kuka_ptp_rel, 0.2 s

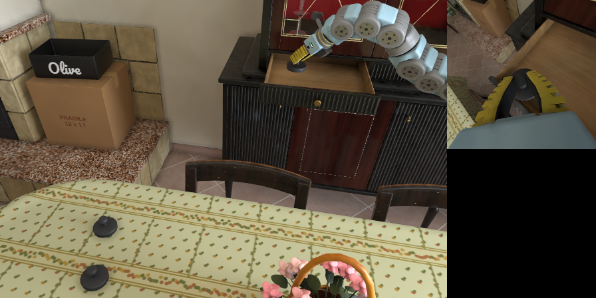R joints 4 16 20 22 8 -33 -149, 759 -374 345, 43 -55 -72, -79 -62 0, 19. Torso joints 333. Base. Camera 1065 754 810, -3 -79 -61, -100 4 1

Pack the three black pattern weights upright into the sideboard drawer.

PTP_REL {A1 2.92, A2 -0.59, A3 1.07, A4 0.10, A5 0.88, A6 0.24, A7 2.52}
GRIP(4.3)
